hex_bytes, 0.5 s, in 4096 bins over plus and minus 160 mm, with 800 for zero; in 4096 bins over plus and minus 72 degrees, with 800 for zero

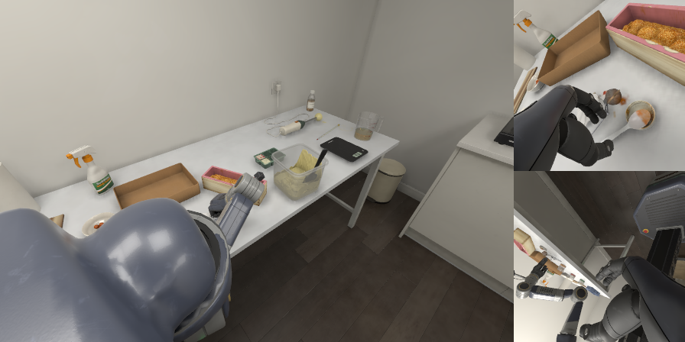R 410 506 67, -84 -34 43, -31 94 16, 71, tips 15 4 125, 23 90 126, 6 90 125, -10 40 66, -21 39 59. L -111 614 523, 0 100 0, 84 0 -54, 33, tips 15 -23 124, 24 -71 126, 6 -71 125, -10 -41 66, -22 -39 59. Camera 678, 0 61 79, 100 0 0

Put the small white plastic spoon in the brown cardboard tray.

7FD80580180080080041C80080080080080080080080080080080080080080080080A7EF8DF800800800C4D8057BC8058028567FB8008427FF800800800800800800
